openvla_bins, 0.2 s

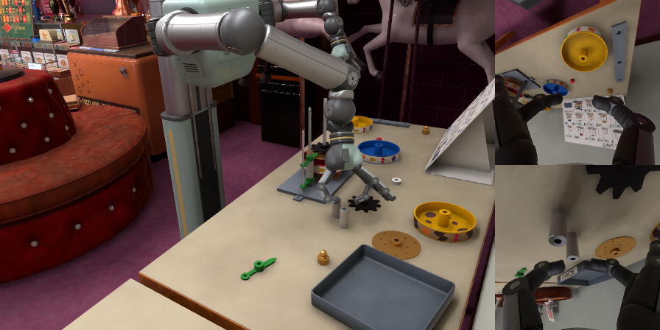R 245 96 978, 6 99 -8, 99 -7 -12, 34, tips 0 -27 129, 23 102 129, 0 25 131, -23 102 129. L 398 -327 1565, 24 97 -6, 87 -19 45, 41, tips 0 30 129, 23 -103 129, 0 -29 130, -23 -103 129. Base. Camera 1385, -6 -90 -43

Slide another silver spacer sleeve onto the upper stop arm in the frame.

128 128 128 128 128 128 68 128 128 128 128 128 128 128 128 128 128 128 128 128 128 128 128 128 128 83 128 128 128 128 128 128 128 128 128 128 128 128 128 128 128
